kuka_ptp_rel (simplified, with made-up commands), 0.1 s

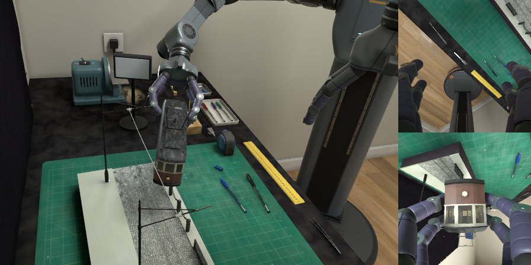R joints 111 113 -132 110 -61 26 28, 577 -440 183, 74 35 -58, -48 87 -9, 56, tips 22 -37 175, 22 39 176, -22 39 176, -22 -38 175. L joints 99 21 -88 69 -84 98 -41, 658 -10 340, 0 0 -100, 0 -100 0, 151, tips 22 88 176, 22 -88 176, -22 -88 176, -22 88 176. Torso joints 635. Camera 1277 -63 625, -79 -33 -52, -44 89 9

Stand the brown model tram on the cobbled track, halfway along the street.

R: PTP_REL {A1 -0.98, A2 -4.82, A3 0.44, A4 -4.05, A5 4.71, A6 1.65, A7 -4.36}
R: GRIP(41.4)
